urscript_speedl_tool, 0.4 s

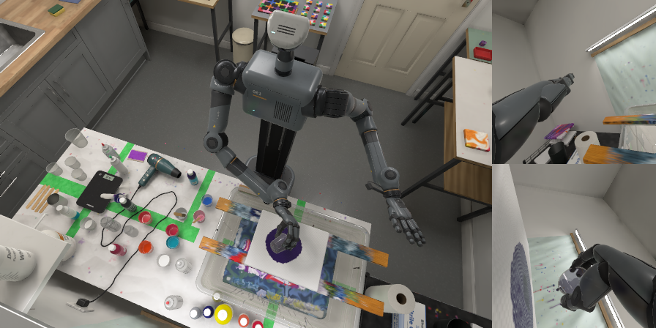R 159 1026 187, -33 31 -89, 59 -67 -45, 47, tips 17 12 124, 26 75 125, 6 76 125, -15 73 121. L 576 1009 224, -15 67 -73, -30 67 67, 28, tips 58 -103 74, 33 -143 97, 6 -153 101, -22 -144 97. Base. Camera 1365, 1 89 46, 100 -1 0

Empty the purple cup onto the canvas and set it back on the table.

speedl(in_tool([0.000, 0.000, 0.000, 0.00, 0.00, 0.00]), a=5) # right
rq_move(169) # right
set_thumb([0.000, 0.000, 0.000]) # right
set_index([0.000, 0.000, 0.000]) # right
set_middle([0.000, 0.000, 0.000]) # right
set_ring([0.000, 0.000, 0.000]) # right
speedl(in_tool([0.000, 0.000, 0.000, 0.00, 0.00, 0.00]), a=5) # left
rq_move(179) # left
set_thumb([0.000, 0.000, 0.000]) # left
set_index([0.000, 0.000, 0.000]) # left
set_middle([0.000, 0.000, 0.000]) # left
set_ring([0.000, 0.000, 0.000]) # left
set_base([0.000, 0.000, 0.000])
